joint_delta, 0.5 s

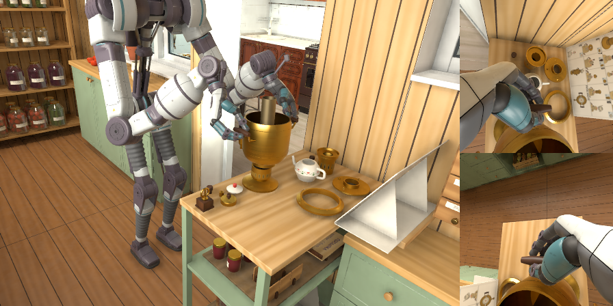R joints 33 10 -25 121 -7 -108 148, 672 -100 269, 76 36 -54, -9 -76 -64, 11, tips 21 43 152, 34 77 154, 9 73 154. L joints 34 20 -19 119 12 -99 138, 703 154 268, 65 -53 -54, -8 -76 65, 13, tips 21 -42 153, 33 -76 155, 10 -74 155. Torso joints 540. Base. Camera 1365 -956 708, -59 68 -43, 74 67 5

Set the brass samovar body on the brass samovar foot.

R478495480509484505513489t506531487i497482493m498483491 L465520516519514517493487t506468487i497518494m498518491 B500500500
